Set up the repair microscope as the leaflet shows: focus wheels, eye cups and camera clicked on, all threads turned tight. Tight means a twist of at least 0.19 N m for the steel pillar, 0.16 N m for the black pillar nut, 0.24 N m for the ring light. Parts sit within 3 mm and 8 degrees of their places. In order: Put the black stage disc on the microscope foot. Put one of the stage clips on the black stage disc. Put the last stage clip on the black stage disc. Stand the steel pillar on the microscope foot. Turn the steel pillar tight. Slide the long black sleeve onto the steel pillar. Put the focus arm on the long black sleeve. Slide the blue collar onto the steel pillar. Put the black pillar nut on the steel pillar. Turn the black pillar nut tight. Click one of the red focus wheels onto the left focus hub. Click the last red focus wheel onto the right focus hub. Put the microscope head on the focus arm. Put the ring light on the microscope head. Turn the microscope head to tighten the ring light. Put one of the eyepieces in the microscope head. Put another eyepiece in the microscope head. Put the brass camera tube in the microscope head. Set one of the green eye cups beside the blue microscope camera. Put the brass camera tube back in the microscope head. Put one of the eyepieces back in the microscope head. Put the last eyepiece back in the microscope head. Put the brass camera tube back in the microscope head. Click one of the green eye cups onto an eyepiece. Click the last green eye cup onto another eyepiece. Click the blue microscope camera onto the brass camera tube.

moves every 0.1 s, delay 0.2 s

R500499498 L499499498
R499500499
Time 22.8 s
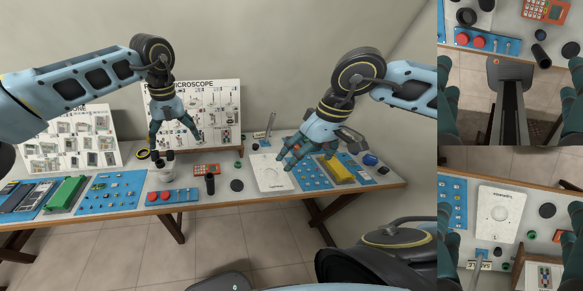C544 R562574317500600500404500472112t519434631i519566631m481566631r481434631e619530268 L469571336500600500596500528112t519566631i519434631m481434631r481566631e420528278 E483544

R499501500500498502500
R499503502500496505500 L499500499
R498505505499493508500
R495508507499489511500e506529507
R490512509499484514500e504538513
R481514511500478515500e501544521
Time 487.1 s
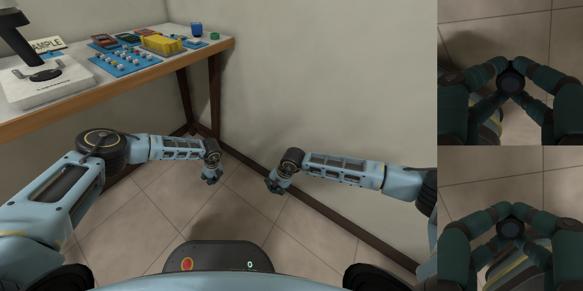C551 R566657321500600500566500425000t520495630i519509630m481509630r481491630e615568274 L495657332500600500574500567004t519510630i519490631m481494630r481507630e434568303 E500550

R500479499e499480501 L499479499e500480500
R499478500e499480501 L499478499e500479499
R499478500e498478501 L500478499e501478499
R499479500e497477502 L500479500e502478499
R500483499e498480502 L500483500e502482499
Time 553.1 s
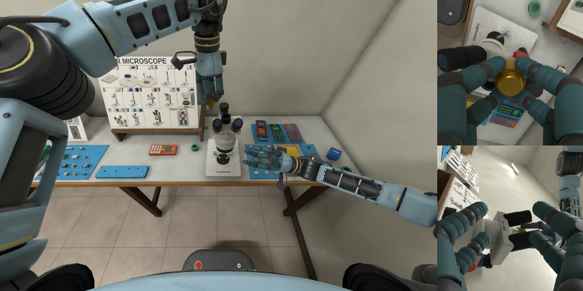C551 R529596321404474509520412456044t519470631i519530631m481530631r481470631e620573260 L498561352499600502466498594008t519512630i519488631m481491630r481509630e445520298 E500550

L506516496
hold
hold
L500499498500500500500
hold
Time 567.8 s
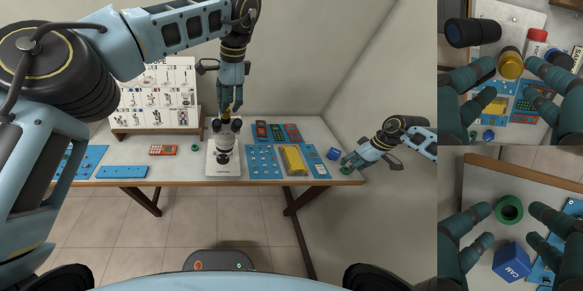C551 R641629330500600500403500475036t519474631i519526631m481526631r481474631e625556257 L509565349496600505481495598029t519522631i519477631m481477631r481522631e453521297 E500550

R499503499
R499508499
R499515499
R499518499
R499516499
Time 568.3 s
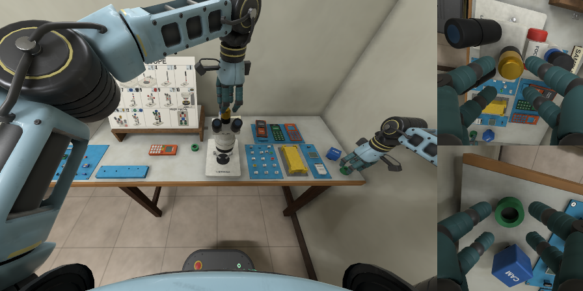C550 R641631330500600500403500475036t519474631i519526631m481526631r481474631e625557257 L509565349496600505481495598029t519522631i519477631m481477631r481522631e453521297 E500550

R499511499
R499506499
hold
hold
hold
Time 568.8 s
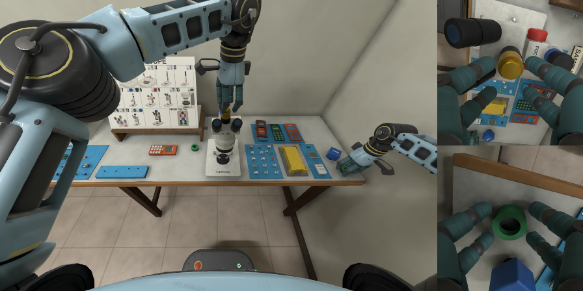C551 R641637330500600500403500475036t519474631i519526631m481526631r481474631e624559258 L509565349496600505481495598029t519522631i519477631m481477631r481522631e453521297 E500550

Rt500505500i500496500m500496500r500505500
hold
Rt500505500i500496500m500496500
Rt500505500i500496500m500496500r500504500
Rt500505500i500496500m500496500r500504500
Rt500505500i500496500m500496500r500504500
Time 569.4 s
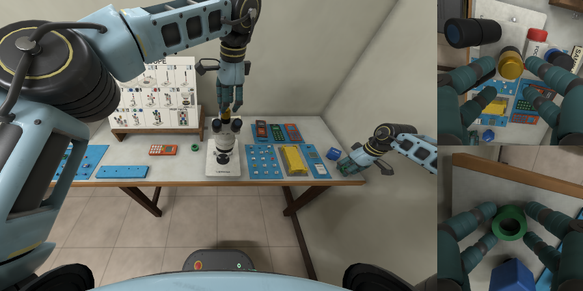C551 R641637330500600500403500475026t519480631i519522631m481522631r481479631e624559259 L509565349496600505481495598029t519522631i519477631m481477631r481522631e453521297 E500550

Rt500505500i500496500m500496500r500504500
Rt500505500i500496500m500496500r500504500
Rt500502500i500496500m500496500r500504500
Ri500499500m500499500r500501500
Rt500506498i500491497m500491497r500509497
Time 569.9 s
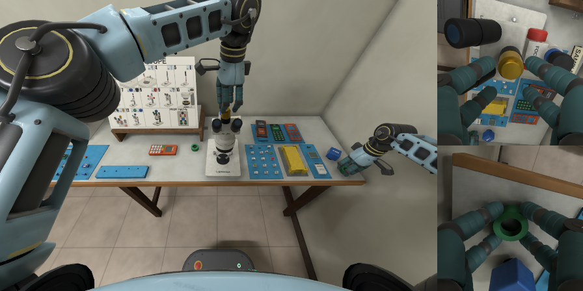C551 R641637330500600500403500475015t519486631i519517631m481517631r481484631e624559259 L509565349496600505481495598029t519522631i519477631m481477631r481522631e453521297 E500550

Rt500512495i500483493m500483493r500517493
Rt500515493i500479490m500478490r500521490 L499498499
Rt500513494 L499489498
R499497499t499511495m500481491 L496480499500498500500
R499487498 L481483506500489500500
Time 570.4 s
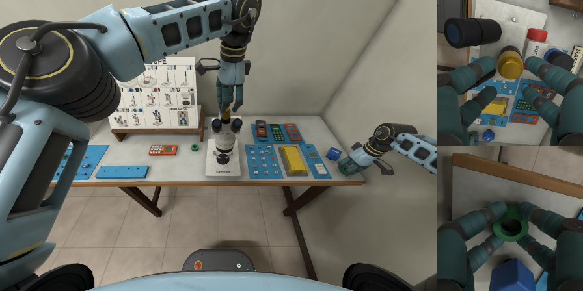C551 R641637330500600500403500475009t519490630i519515630m481514630r481486630e624559259 L509565349496600505481495598029t519522631i519477631m481477631r481522631e453521297 E500550

R499476498 L464493513500478499500
R499469499 L452506518501467498500
R498468500 L449514520501461497500
R498477499 L451519519500458497500
L455521517500457498500
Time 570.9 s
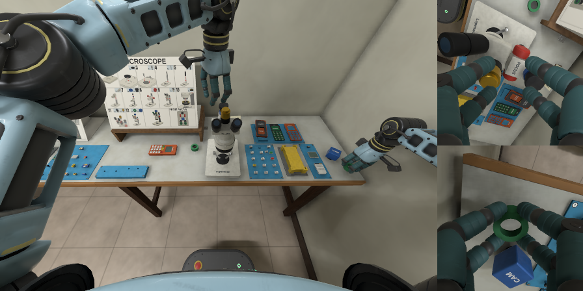C550 R641629330500600501403500475009t519490630i519514630m481514630r481486630e624557257 L497561354496600504454495589029t519522631i519477631m481477631r481522631e448520298 E500550

L460526515499457498500
L463531514499457498500
L466539513499457498500
L471548510500459499500
R499498499 L479560506500466499500
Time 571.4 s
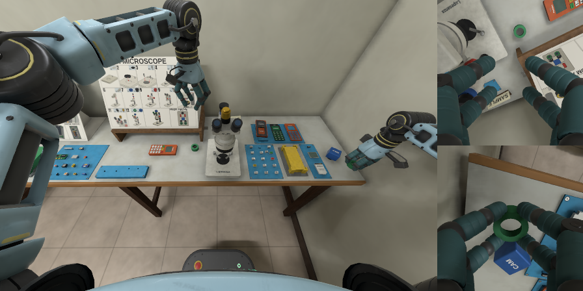C551 R641625330500600500403500475009t519490630i519514630m481514630r481486630e625556256 L479573362499600501409498541029t519522631i519477631m481477631r481522631e436524299 E500550

L488568503500475499500
L495573500
L497575499500494500500
L499574498e506532507
L499570498
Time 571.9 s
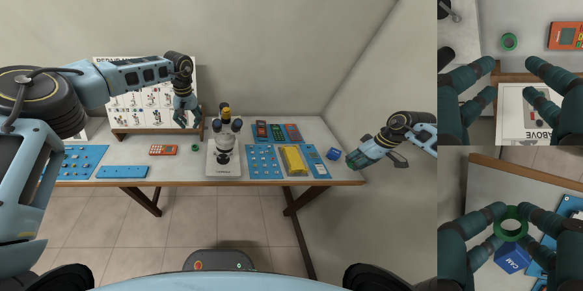C551 R641625330500600500403500475009t519490630i519514630m481514630r481486630e625556256 L473601365500600500400500501029t519522631i519477631m481477631r481522631e430534302 E500550

L499556498
R499499499 L499541498
L499523498
hold
hold
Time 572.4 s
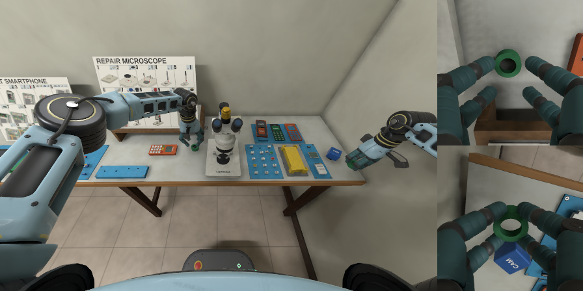C551 R641625330500600500403500475009t519490630i519514630m481514630r481486630e625556256 L473627365499600499400499500029t519522631i519477631m481477631r481522631e432547304 E500550

hold
hold
hold
Rr500520490 L499499500
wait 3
L500501499t500504500i500496500m500497500r500504500
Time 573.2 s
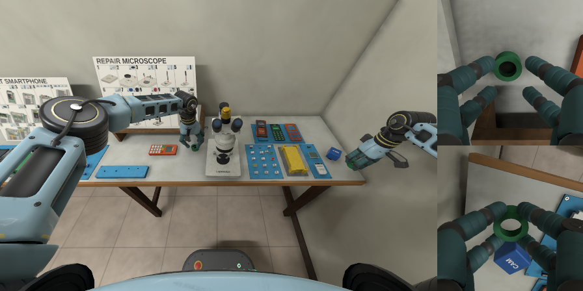C551 R641625330500600500403500475009t519490630i519514630m481514630r481486630e625556256 L473629365500600500400500500029t519522631i519477631m481477631r481522631e433548304 E500550

L501504500
L501509500i500497500m500497500
L501513500
L500516499500501499500
L500515499
L500512499
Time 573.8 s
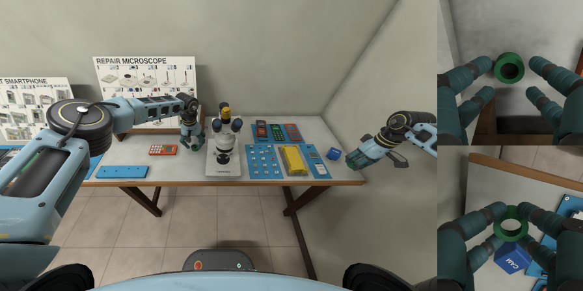C551 R641625330500600500403500475009t519490630i519514630m481514630r481486630e625556256 L473632365500600500400500500036t519526631i519474631m481474631r481526631e434550305 E500550

L499507499501500500500
L499503499
hold
hold
hold
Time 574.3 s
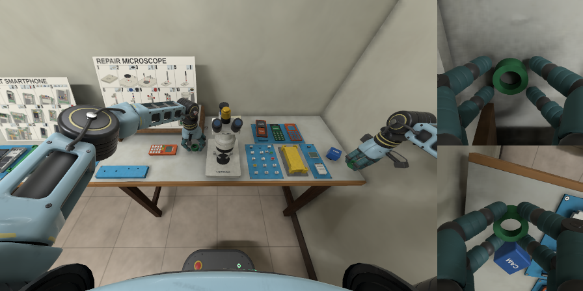C551 R641625330500600500403500475009t519490630i519514630m481514630r481486630e625556256 L473636366500600500400500501036t519526631i519474631m481474631r481526631e435553305 E500550

Lt500495500i500505500m500505500r500496500
hold
Lt500495500m500505500r500496500
Lt500495500i500505500m500505500r500496500
Lt500495500i500505500m500505500r500496500
Lt500495500m500505500r500496500
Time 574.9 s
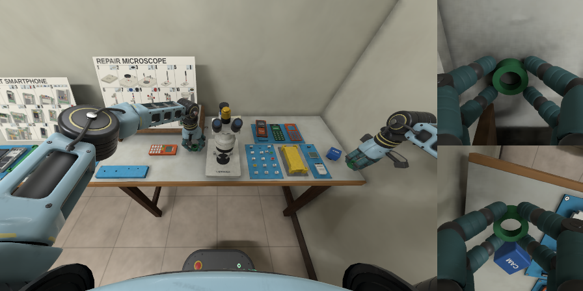C551 R641625330500600500403500475009t519490630i519514630m481514630r481486630e625556256 L474636366500600500400500501026t519521631i519479631m481479631r481522631e435553305 E500550

Lt500495500i500505500m500505500r500496500
Lt499500500i500505500m500502500r500496500
Rt499510496i501481491m501481491r501520490 Lt500501500m500499500r500496500
Li500499500r500496501
Lt500495499i500505499m500507498r500496499
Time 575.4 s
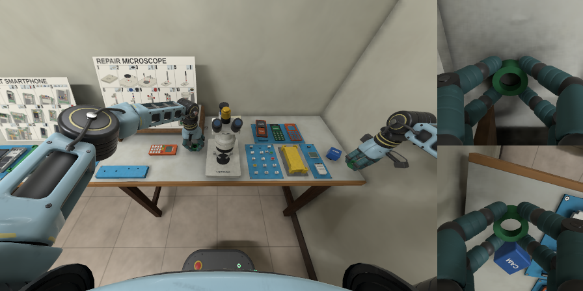C551 R641625330500600500403500475009t519490630i519514630m481514630r481486630e625556256 L474636366500600500400500501016t519517631i519484631m481484631r481517631e435553305 E500550

Lt500489496i500514494m500516494r500488495
Lt500486495i500520491m500521491r500482492
Lt500490496i500515493m500516493r500486493
Li500514494m500514494r500487494
hold
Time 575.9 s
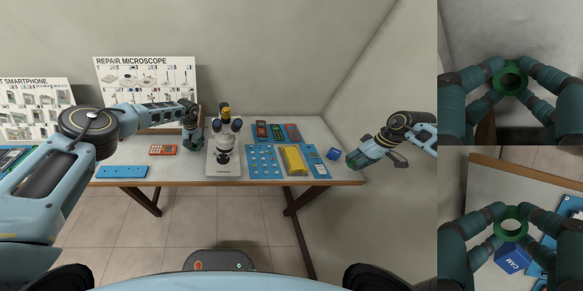C551 R641625330500600500403500475009t519489630i519514630m481514630r481486630e625556256 L473636366500600500400500501011t519514630i519487630m481486630r481513630e435553305 E500550

L499493498r500488495
L499483499
L499466499501502500500i500514494m500515493r500487494
L499449499502506500500
L499435498504513500500t499490496i500515494m500516493r500486494
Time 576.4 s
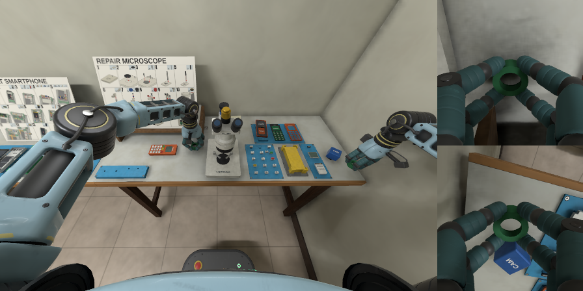C551 R641625330500600500403500475009t519489630i519514630m481514630r481486630e625556256 L474633365500600500400500501011t519514630i519487630m481486631r481513630e435552305 E500550

L499425498507520501500t499488495i500517492m500518492r500484493
L499421498509526502500t499487494i500519491m500520491r500482492
Rt499510496i501481491m501481490r501520489 L499419498510530503500i500520490m500520490r500482491
L500419497511534505500
L501419495512536506500e490461483
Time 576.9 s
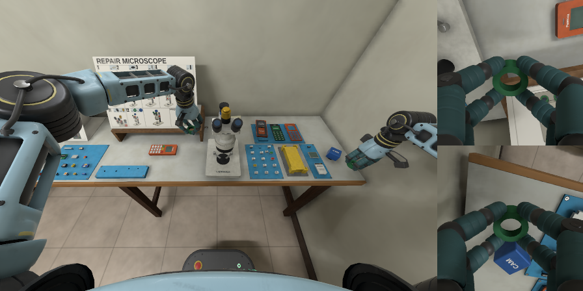C551 R641625330500600500403500475009t519489630i519514630m481514630r481486630e625556256 L474603366500599510404497527010t519513630i519487630m481487630r481513630e427536302 E500550

L504421490512537508500e491463481
Rt499505498i501487495m501487495r501514494 L509423483513538510500
Ri501487495m501487495r501514494 L517432472513537512500
Rt499506498i501487495m501487495r501514494 L527444458513536513500
Ri501487495m501487495r501514494 L535462446512534513500
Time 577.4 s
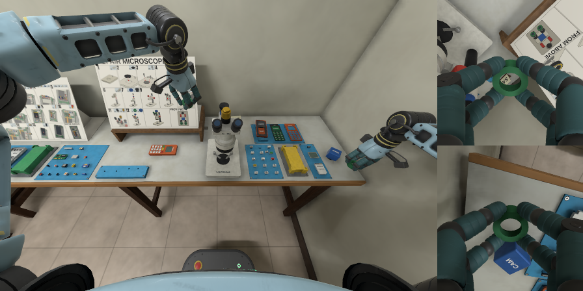C551 R641625330500600500403500475010t519489630i519514630m481514630r481486630e625556256 L476568362500596529434478572010t519513630i519487630m481487630r481513630e421519294 E500550

L542481439511532514500
L544498437510528513500
L546511439508525513500
L539520452506519510500e524488498
L527526472504513507500
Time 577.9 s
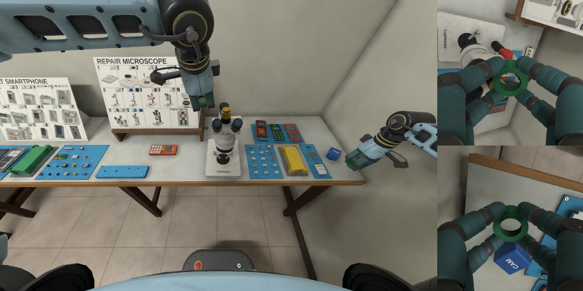C550 R641625331500600500403500475010t519488630i519515630m481514630r481486630e625556256 L493556339499588547481454587010t519513630i519487630m481487630r481513630e420508286 E500550

L513523490502507503500
L504515498
Li501520491m501521490r501483493
hold
hold
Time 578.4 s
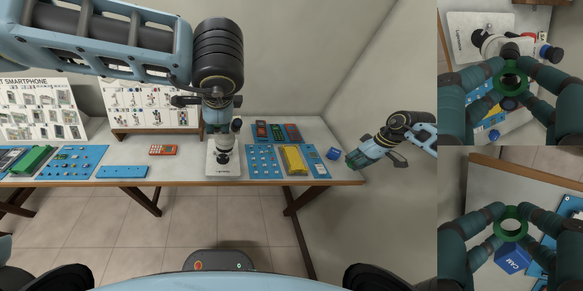C550 R641625331500600500403500475010t519488630i519515630m481514630r481486630e625556256 L502564330499585552499448585010t519513630i519487630m481487630r481513630e427505286 E500550

L500499498
hold
L499500499
L498501500
L498503501
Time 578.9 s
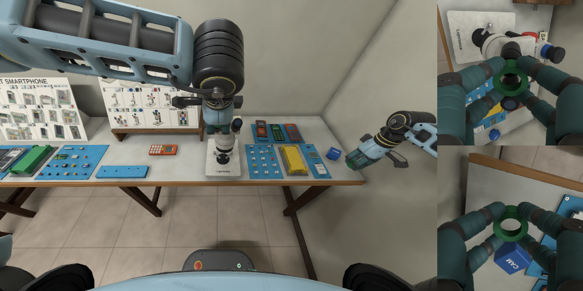C550 R641625331500600500403500475010t519488630i519515630m481514630r481486630e625556256 L502565329500586552499448586010t519513630i519488630m481487630r481513630e427505286 E500550

L498506502500500501500
L498507503
L498507503
L499505502
L499502501
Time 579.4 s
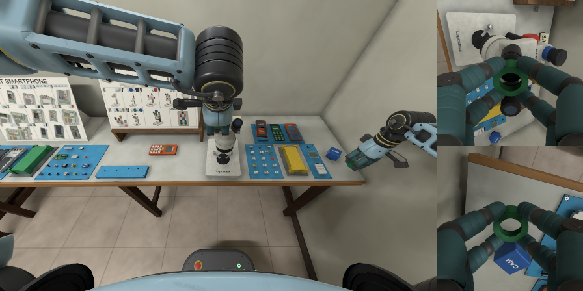C550 R641625331500600500403500475010t519488630i519515630m481514630r481486630e625556256 L502567331499586551499449586010t519513630i519488630m481487630r481513630e428506287 E500550

hold
Li501519491m501520490r501482492
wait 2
L499501499
L499502500
L499503501
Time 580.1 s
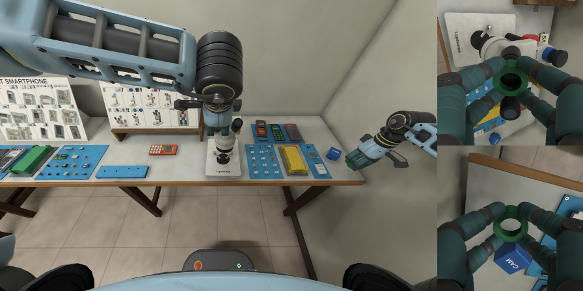C550 R641625330500600500403500475010t519488630i519515630m481514630r481486630e625556256 L502568331499586552499448586010t519513630i519488630m481487630r481513630e428507288 E500550

L499504502i501519491m501521490r501482492
L498506502i501519491m501521490r501483492
L498508504i501519491m501521490r501483492
L499509505i501519491m501520490r501483492
Ri501487494m501487494r501514494 L499510506i501518491m501520490r501483492
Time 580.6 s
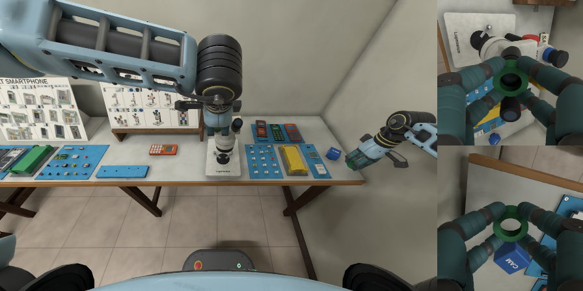C550 R641625331500600501403500475010t519488630i519515630m481514630r481486630e625556257 L502569332499586552499448586010t519514630i519488630m481487630r481513630e428507289 E500550

Ri501487494m501487494r501514494 L499511506i500519491r500482492
Ri501487494m501487494r501514494
Rt499507497i501487495m501487495r501514494 L499510506
hold
hold
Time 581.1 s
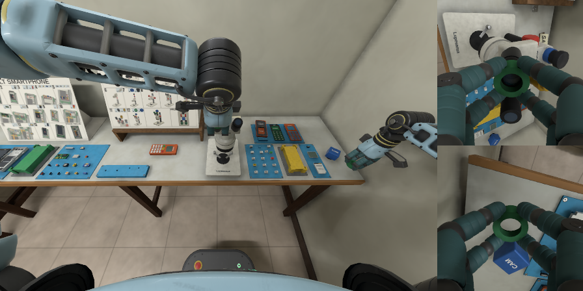C550 R641625331500600501403500475010t519488631i519514630m481514630r481486630e625556258 L502569334499585552499448585009t519514630i519489629m481488630r481514630e429508290 E500550

L499509505
L499507504
L499503502
L499500500
L499496497
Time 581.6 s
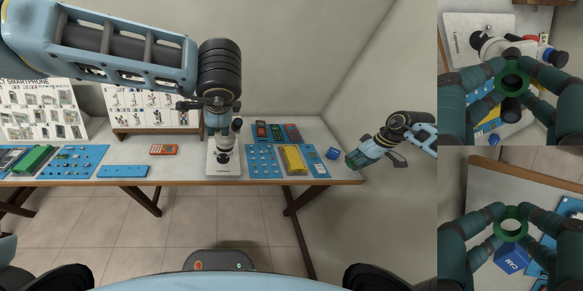C550 R641625331500600501403500475010t519489630i519515630m481514630r481486630e625556258 L502569333499585552499448585009t519514630i519489629m481488630r481514630e429508290 E500550

L499493495
L499491494
L499492493
hold
hold
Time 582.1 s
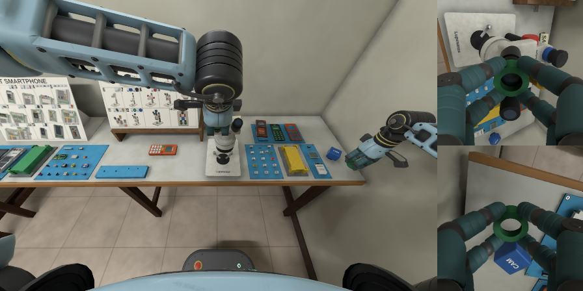C551 R641625330500600500403500475010t519489630i519515630m481514630r481486630e625556256 L502567331499586551499449586010t519514630i519488630m481488630r481514630e428507287 E500550

hold
L499500500
L499502500
L499504501
L498505502
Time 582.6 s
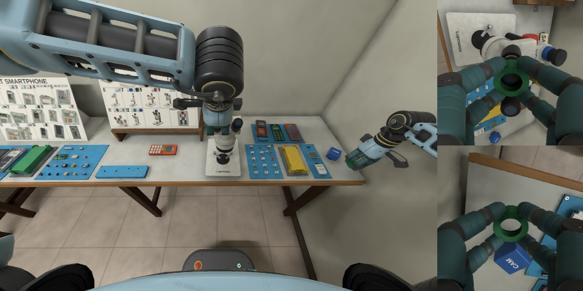C550 R641625330500600500403500475010t519489630i519515630m481514630r481486630e625556256 L502566330499586552499448586010t519514630i519489630m481488630r481514630e428506287 E500550

L498505503
L499504502
hold
L499501499
hold
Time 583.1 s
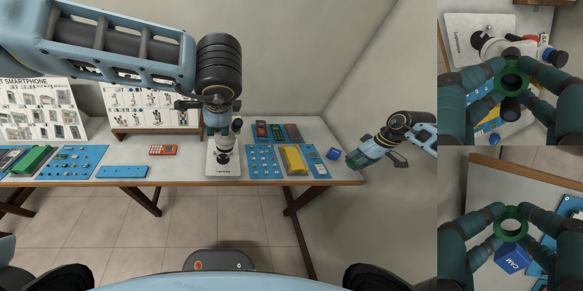C550 R641625330500600500403500475010t519489630i519515630m481514630r481486630e625556256 L502569332499586552499448586010t519514630i519488630m481488630r481514630e428507288 E500550

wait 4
L499501499
Ri501486494m501487495r501513495
hold
hold
hold
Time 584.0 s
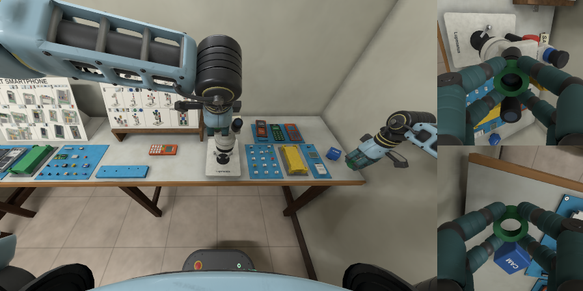C550 R641625331500600500403500475010t519489630i519514630m481514630r481486630e625556256 L502569332499586552499448586010t519514630i519489630m481488630r481514630e428507288 E500550

hold
L499500499
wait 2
Lt500493498i500510496m500510496r500490496
Lt500501500i500501500m500501500r500501500
Lt500502500i500498500m500498500r500502500
Lt500504500i500496500m500496500r500504500
Lt499508500i500490500m500490500r500508500
Lt499510501i500487501m500488501r500510501
Lt499506501i500488501m500491501
Li500495501m500496501r500503501
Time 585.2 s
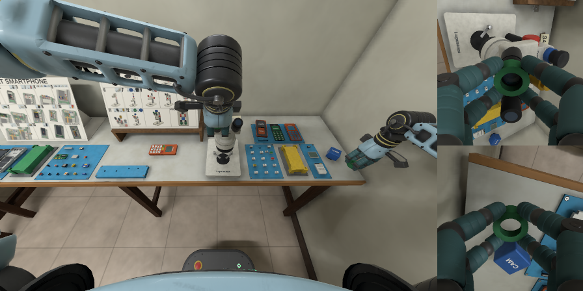C550 R641625331500600500403500475010t519489630i519514630m481514630r481486630e625556256 L502569332499586552499448586020t520520630i519484630m481483630r481519630e428507288 E500550

Lm500499500
Lt500499500i500501500
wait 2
L499497497
L499493495
L499488492
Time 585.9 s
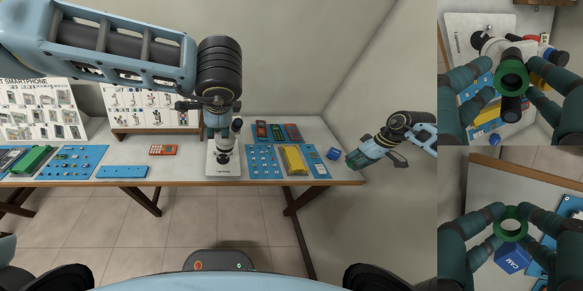C550 R641625330500600500403500475010t519489630i519514630m481514630r481486630e625556256 L502569332499586552499448586034t519525631i519475631m481475631r481525631e428507288 E500550

L499485490
L499485490
L499488492
L499493495
hold
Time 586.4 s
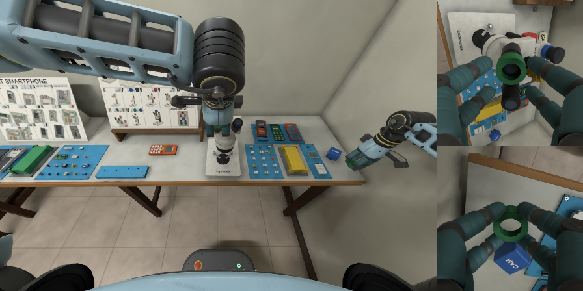C550 R641625331500600500403500475010t519489630i519514630m481514630r481486630e625556256 L502564329499586552499448586034t519525631i519475631m481475631r481525631e427506287 E500550

hold
hold
L499497497
L497493495499500500500
L492490492497500499500
L484490492494500499500
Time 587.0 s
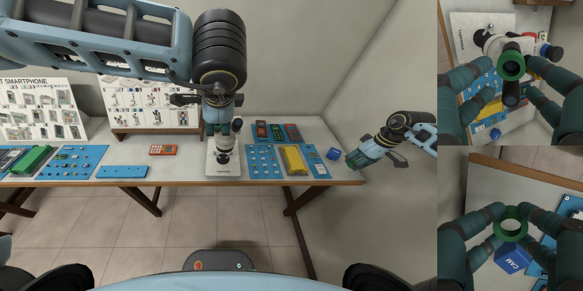C550 R641625330500600500403500475010t519489630i519514630m481514630r481486630e625556256 L502562328499586552499448586034t519525631i519475631m481475631r481525631e427505286 E500550

L471494493490500500500e475504494
L460498495486500500500
L452503497483500500500
L448506498481500500500
L446507499480500500500
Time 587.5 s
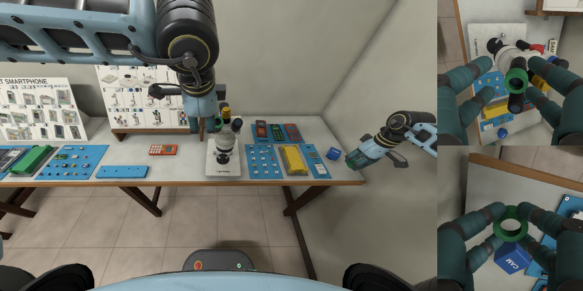C550 R641625331500600500403500475010t519489630i519514630m481514630r481486630e625556256 L491560325500592540499460592034t519525631i519475631m481475631r481525631e419506284 E500550

L446507499480500500500
L448507499481500500500
L453507499483500500500
L463506499486500500500e486511495
L473504499490500501500
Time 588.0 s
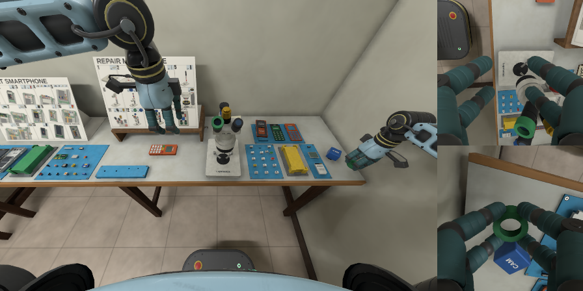C550 R641625330500600500403500475010t519489630i519514630m481514630r481486630e625556256 L469563325500599511499489599034t519525631i519475631m481475631r481525631e403516281 E500550

L485502499
hold
hold
L499500499500499500500
hold
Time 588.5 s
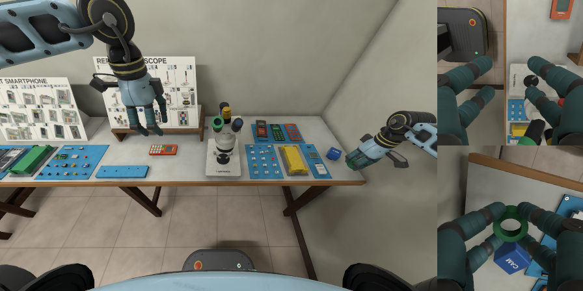C550 R641625330500600500403500475010t519489630i519514630m481514630r481486630e625556256 L460564325500600500500500600034t519525631i519475631m481475631r481525631e399519279 E500550

hold
R493496499500498499500
R486492498501496499500
R475486497503492498500
R465480497504489497500
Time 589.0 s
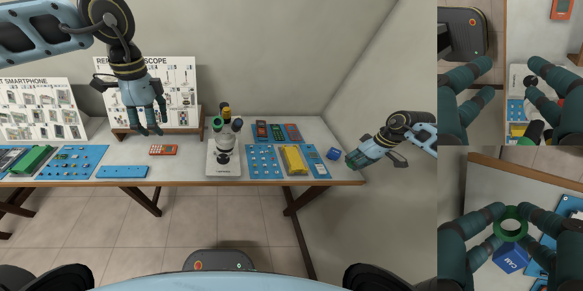C550 R640624330500600500403501474010t519489630i519514630m481514630r481486630e625556256 L460564325500600500499500600034t519525631i519475631m481475631r481525631e399519279 E500550

R454474496505486496500i501485493r501515493
R447470496505484496500t500509496i501483492m501484493r501517492
R442469495505482496500t500510496i501481491m501482492r501519491
R441468495505482496500t500511495m501481491r501520490
R441468495506482496500i501480491
